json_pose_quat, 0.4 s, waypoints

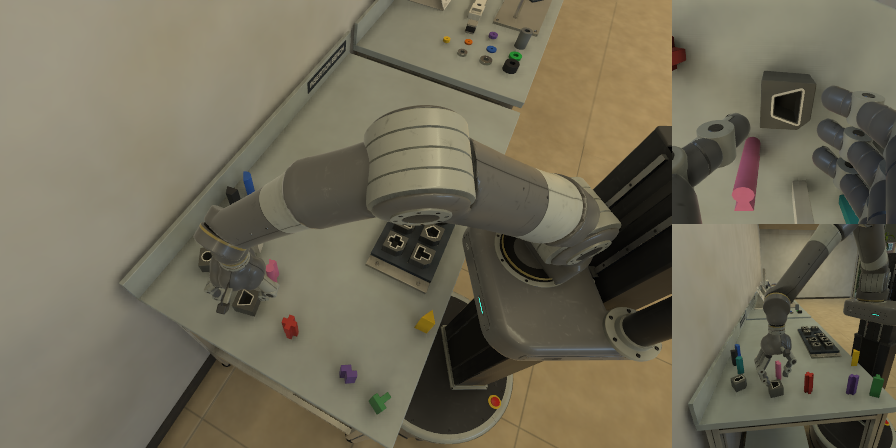R 642 -12 84, 5 -1 -100, 97 -24 5, 58, tips 0 -42 175, 30 39 178, 0 40 178, -30 39 178. Base. Camera 460 321 927, -4 -52 -85, -100 1 3
{"arm": {"position": [0.642, -0.012, 0.084], "rotation": [0.019, 0.787, 0.616, 0.015], "gripper": 0.058, "thumb": [0.000, -0.042, 0.175], "index": [0.030, 0.039, 0.178], "middle": [0.000, 0.040, 0.178], "ring": [-0.030, 0.039, 0.178]}, "base": [0.000, 0.000, 0.000]}

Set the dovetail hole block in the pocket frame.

{"arm": {"position": [0.648, -0.008, 0.043], "rotation": [0.022, 0.797, 0.604, 0.016], "gripper": 0.065, "thumb": [0.000, -0.046, 0.175], "index": [0.030, 0.043, 0.178], "middle": [0.000, 0.043, 0.178], "ring": [-0.030, 0.043, 0.178]}}
